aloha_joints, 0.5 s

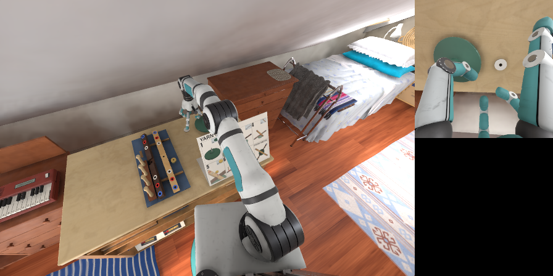R joints -19 64 45 -4 70 -37, 759 223 121, 2 -5 -100, 55 83 -3, 47, tips 0 -31 133, 111 -37 130, 18 25 133, -18 26 133, -112 -36 130. Torso joints 689. Base. Camera 19 182 828, 61 -5 -79, -8 -100 0
[-0.328, 1.124, 0.788, -0.062, 1.222, -0.639, 0.30, 0.000, -0.031, 0.133, 0.111, -0.037, 0.130, 0.018, 0.025, 0.133, -0.018, 0.026, 0.133, -0.112, -0.036, 0.130, 0.689, 0.000, 0.000, 0.000]

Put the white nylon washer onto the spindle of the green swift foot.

[-0.371, 1.213, 0.750, 0.004, 1.176, -0.902, 0.30, 0.000, -0.031, 0.133, 0.113, -0.037, 0.129, 0.018, 0.025, 0.132, -0.019, 0.025, 0.132, -0.113, -0.036, 0.129, 0.689, 0.000, 0.000, 0.000]
